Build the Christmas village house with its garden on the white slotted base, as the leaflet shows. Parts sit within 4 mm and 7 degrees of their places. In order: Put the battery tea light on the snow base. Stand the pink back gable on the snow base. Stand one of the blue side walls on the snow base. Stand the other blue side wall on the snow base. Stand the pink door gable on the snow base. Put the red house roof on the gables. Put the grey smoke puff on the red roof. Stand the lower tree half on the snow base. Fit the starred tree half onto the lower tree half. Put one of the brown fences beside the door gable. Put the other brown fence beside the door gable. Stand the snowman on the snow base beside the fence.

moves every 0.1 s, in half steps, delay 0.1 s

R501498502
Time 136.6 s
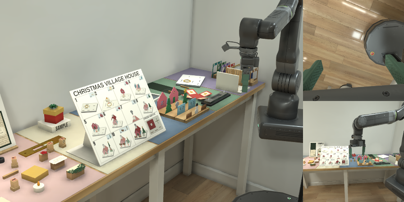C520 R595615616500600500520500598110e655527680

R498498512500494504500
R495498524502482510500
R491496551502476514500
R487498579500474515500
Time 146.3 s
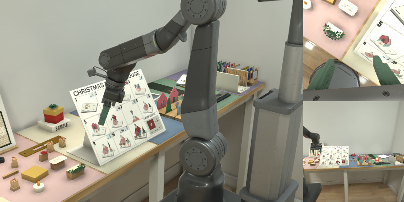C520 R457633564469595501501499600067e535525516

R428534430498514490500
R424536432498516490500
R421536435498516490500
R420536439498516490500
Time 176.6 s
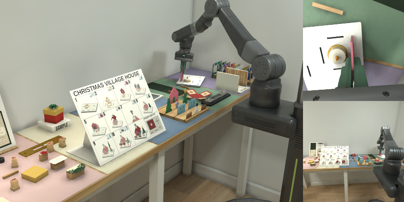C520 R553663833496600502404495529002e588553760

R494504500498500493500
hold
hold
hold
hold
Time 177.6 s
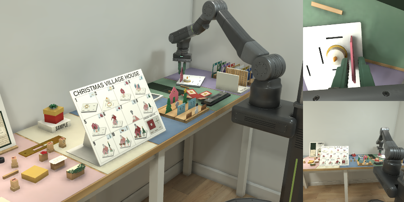C520 R552665833500600501404500528016e585557761

hold
hold
hold
R500478500
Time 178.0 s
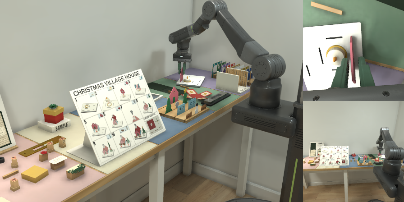C520 R552665833500600501404500529016e585557761

R500456500
R500438497
R502432491500502500500
R502448476500506500500
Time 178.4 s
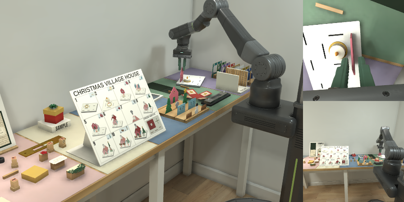C520 R552655833500600501404500529016e587551758

R504472453500510500504
R504488425500510500500
R506494402500510500509
R505498393498510499500
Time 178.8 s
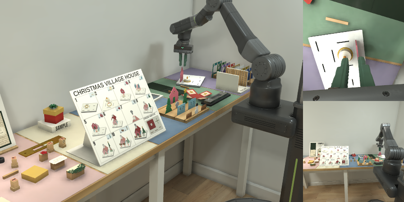C520 R552649823500600501406500534016e589543751

R506498392498508499505
R508498393500506500500
R508498393500506500504
R508498393499506502500
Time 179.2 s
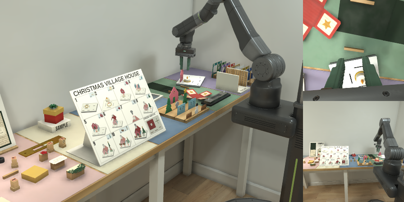C520 R554649800500600501408500540030e591532738

R507498395499506502503
R507498395498506499500
R508498393498506499500
R508498393500506500500
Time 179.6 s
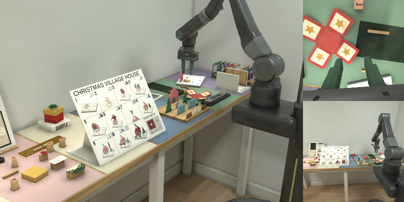C520 R555649774500600501411500545037e594522721

R508498393500506500500
R507500395497506500500
R507500395497506500500
R508498393500506500500
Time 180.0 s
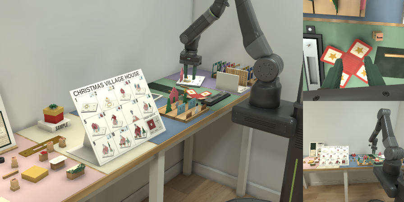C520 R556649750500600500413500549037e597516709

R508498393500508500500
R508502396499508502500
R507508400499508502500
R507522406497508500500
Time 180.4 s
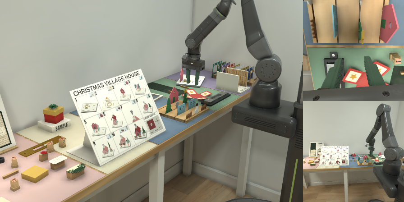C520 R558650727500600501416499554037e600513697

R507536416497510500500
R503540442500510500500
R501534469500508500500
R502518489
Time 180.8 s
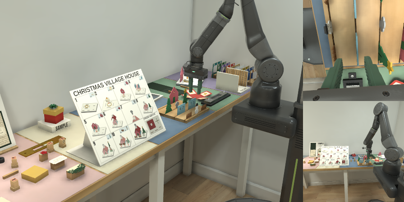C520 R559657711500600501420499560037e593516691

R501504498
hold
hold
hold
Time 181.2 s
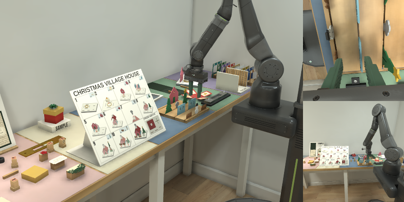C520 R559659711500600500421500561037e593516691

R502500501
R502502504
hold
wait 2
R493516508
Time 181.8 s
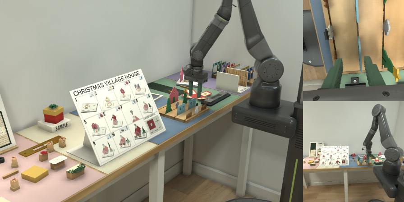C520 R559659711500600500421500561037e592516691

R487534515500500500485
R488540514
R495534506499500502479
R499522502
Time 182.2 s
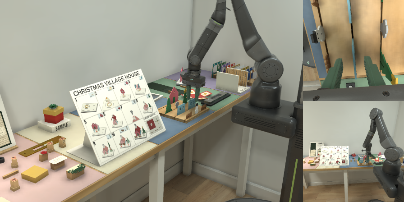C520 R556666713500600500421500561037e585520693

R503512500
R503504500
hold
R502500501500500500484
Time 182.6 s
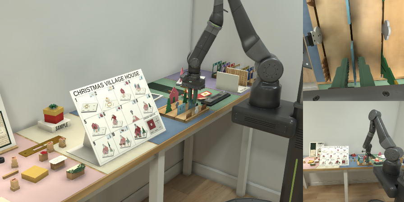C520 R556668713500600500421500561016e581523694

hold
hold
hold
R503478500
R502456501500504500500
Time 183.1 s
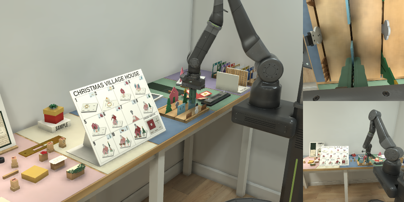C520 R556668713500600500421500561002e581523694

R502432513502516501500
R502418528502526501500
R504416551502530501500
R502424571503532503500
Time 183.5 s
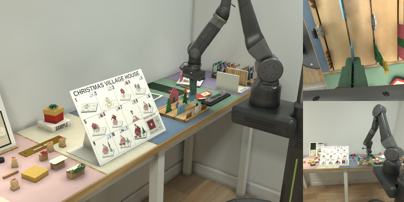C520 R556652718499600501430499571002e599513695

R500444585503530503500
R502466592503528500500
R503486600503526500500
R502498608504526501500
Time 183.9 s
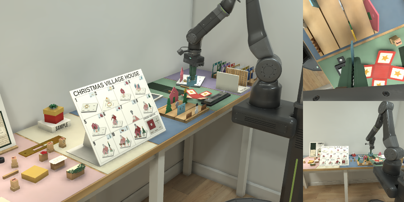C520 R557642737498600502448497585002e604512702

R502504610504526501500
R504506609504524501500
R504508609504524501500
R502508610504524501500
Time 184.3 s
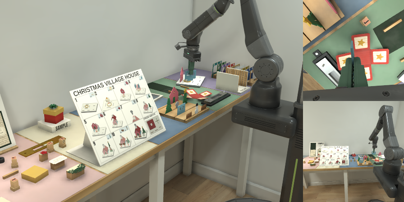C520 R557642758498600504463495593002e601515711

R502508610503524500500
R504508609503524500500
R505510607504524501500
R505510607504526501500
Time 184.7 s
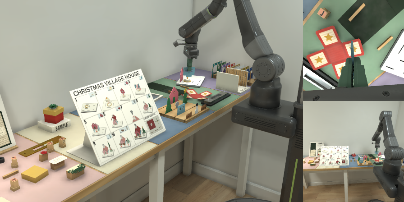C520 R558645786499600507483493598002e596523728

R503510606504528501500
R502514605504530501500
R502522592504532498500
R503532576504530498500
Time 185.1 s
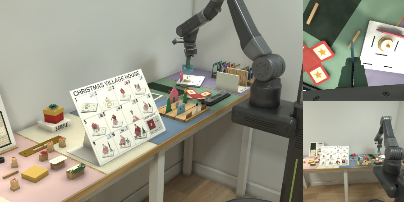C520 R558648810500600509506491599002e592533742

R502548552506528500500
R504560530504524501500
R502558513503516500500
R502546504503510500500
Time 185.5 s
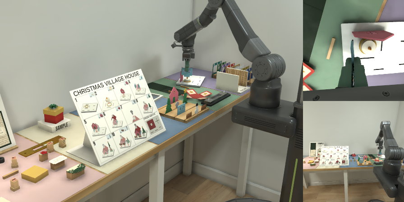C520 R559659820503599511525489596002e588543750

R500526500502506501500
hold
R500498497500500500500
hold
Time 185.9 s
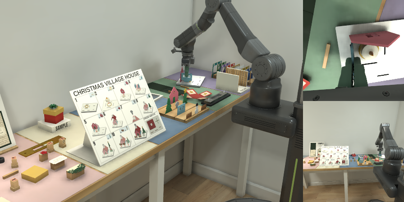C520 R559665821503599512529488595002e587545752

hold
hold
R501496496
hold
hold
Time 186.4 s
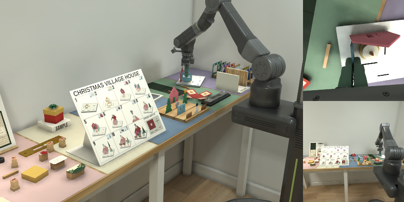C520 R559664820503599512528488595002e587544751

hold
R500508497
R497516497
R496514499
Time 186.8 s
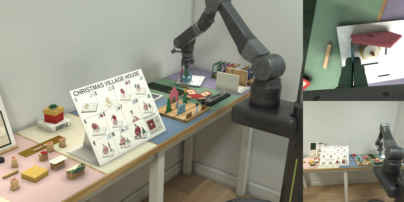C520 R558666820503599512528488595002e586546752

R497506497
R500504494
R499500492497500500500
R501502496490500502500
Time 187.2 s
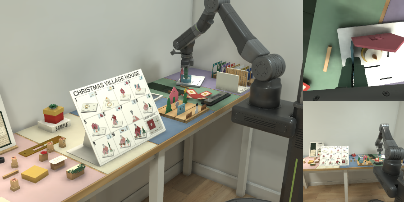C520 R558667820503599512528488595002e586546752

R502504501485500505500
R502508507485500505500
R502506507489500504500
R502504504
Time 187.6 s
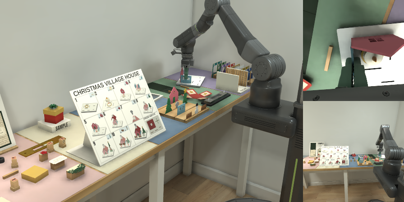C520 R558669821500600500528500596002e587550756

hold
R502502501
hold
R502502501500500500514
hold
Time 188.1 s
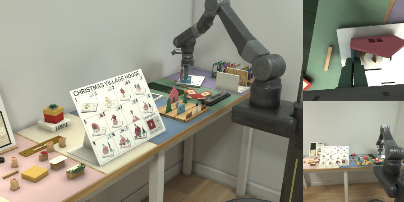C520 R558669821500600500528500596002e587550757

hold
hold
hold
R501496498503500500500
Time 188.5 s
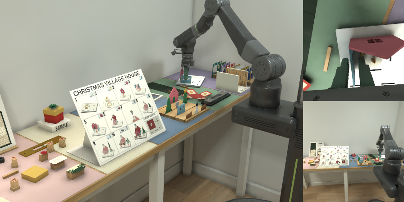C520 R558669822500600499528501596016e587550757

hold
R500498497
hold
hold
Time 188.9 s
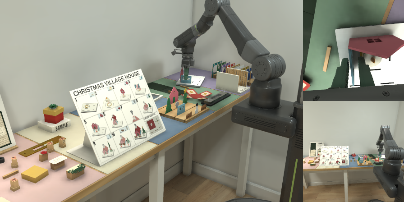C520 R558669821500600500528500596016e587550757

hold
hold
hold
hold
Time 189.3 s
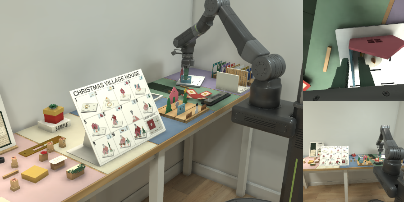C520 R558669821500600500528500596016e587550757

R501478498
R503458497
R502454491500492500500
R499460480500482500500
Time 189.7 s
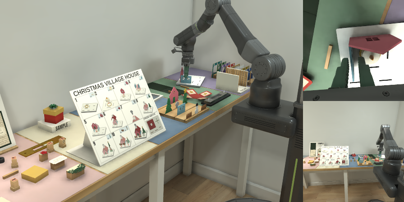C520 R558665821500600500528500596016e588547755

R494468455500474500500
R493476425500468500506
R490480404500468500500
R489482393500470500511
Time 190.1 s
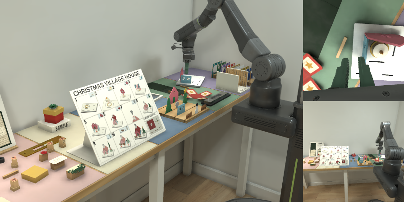C520 R557657809499600500507500600016e589537745

R489486390498474499500
R489486390498478499512
R488486392500478500500
R491488391500480500503
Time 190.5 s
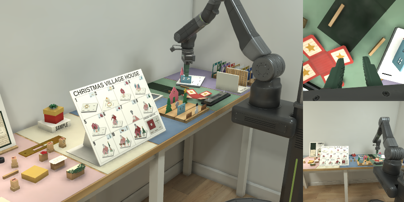C520 R554654786500600500488500599031e590528730

R491488391500480500500
R488488392500480500503
R488488392497480500500
R491490391497482500500
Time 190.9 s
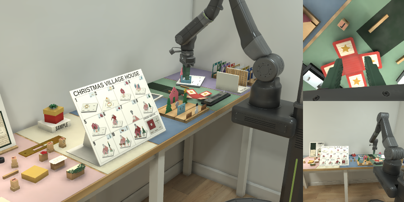C520 R551652762500600501472499596037e591521716

R489490393500482500500
R491490391500480500500
R491492391499480502500
R489496393499480502500
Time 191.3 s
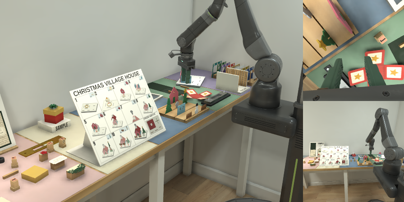C520 R549650738500600501458499591037e594517702

R489500393498480499500
R489504393498478499500
R489512393499476502500
R491518394499474502500
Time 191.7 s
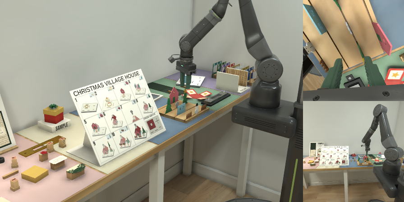C520 R546651714500600501444499583037e593515691

R490524401497470500500
R491526413498466499500
R493526441500470500500
R498522469499476502500
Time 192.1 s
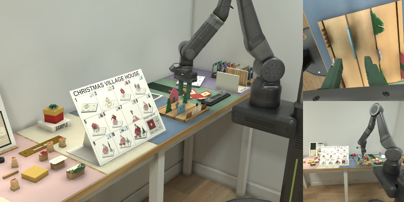C520 R544655695500600501428500570037e590517683

R501514490497486500500
hold
hold
hold
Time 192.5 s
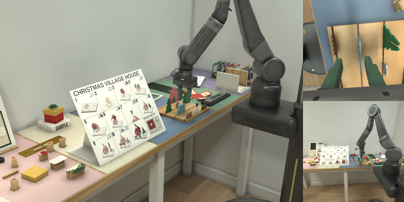C520 R544659691500600500421500561037e587519680

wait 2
R503500503
hold
R503500503
hold
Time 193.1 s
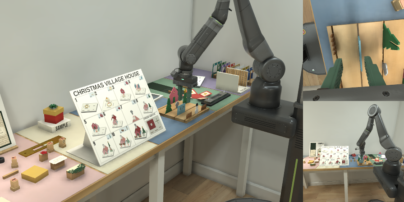C520 R544659691500600500421500561037e587519680

hold
R502498501
R496508505
R487526512
R484538513502498501485
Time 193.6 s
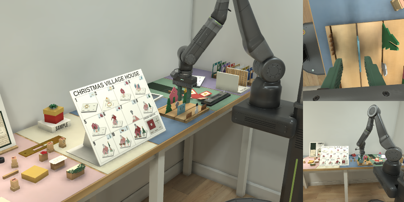C520 R543660692500600500421500561037e586519681

R491538508
R497528503500500500478
R502518501
R503508500
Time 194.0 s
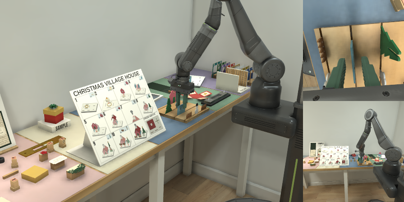C520 R541668694500600500421500561017e578525681

R503502500
hold
R502498501500500500484
hold
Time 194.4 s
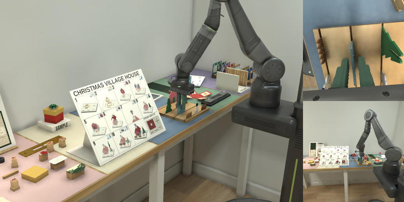C520 R541669693500600500421500561005e577526681

hold
hold
R502480501
R503458503502502501500
